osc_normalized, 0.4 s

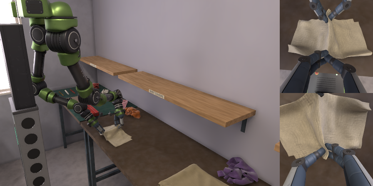R 475 12 834, -5 7 -100, -2 100 7, 0, tips 0 -10 143, 12 3 145, -12 4 144. L 340 7 837, 54 5 -84, -1 -100 -7, 0, tips 0 3 145, 12 -3 146, -12 -4 146. Base. Camera -201 -1285 1607, 52 79 -33, 83 -55 0

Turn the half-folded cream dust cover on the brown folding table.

[0.002, -0.001, -0.002, 0.000, 0.038, 0.007, 1.00, 0.000, 0.000, 0.000, 0.000, 0.000, 0.000, 0.000, 0.000, 0.000, 0.008, -0.005, -0.005, -0.004, 0.030, 0.007, 1.00, 0.000, -0.006, -0.007, 0.000, 0.006, -0.005, 0.000, 0.009, -0.004, 0.000, 0.000, 0.000]
